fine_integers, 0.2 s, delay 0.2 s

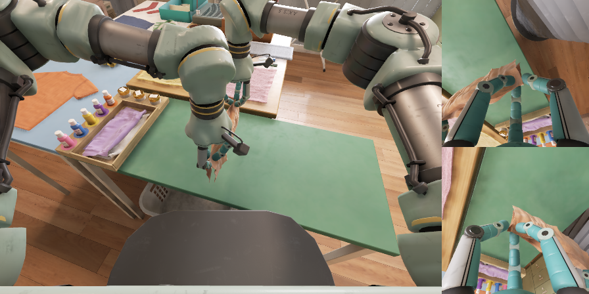R 582 -43 175, 0 0 -100, -95 30 0, 11, tips 0 -21 147, 9 4 146, -8 3 146. L 370 24 175, 0 0 -100, -95 30 0, 10, tips 0 21 147, 9 -4 147, -7 -3 146. Base. Head 0 52. Camera 103 -1 553, 62 0 -79, 0 -100 0
58241,-4349,17456,18584,-25272,31,1063,0,-2141,14674,883,430,14639,-832,257,14585,36965,2374,17501,-18561,25336,-15,996,0,2122,14671,890,-413,14679,-750,-251,14580,0,0,0,5,9003

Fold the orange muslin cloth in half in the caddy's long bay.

58196,-4282,17503,18584,-25272,51,0,0,-2160,14679,401,265,14420,-439,255,14451,36884,2455,17526,-18564,25337,-23,0,0,2182,14610,376,-178,14428,-367,-242,14436,3643,12325,-65,3,9003
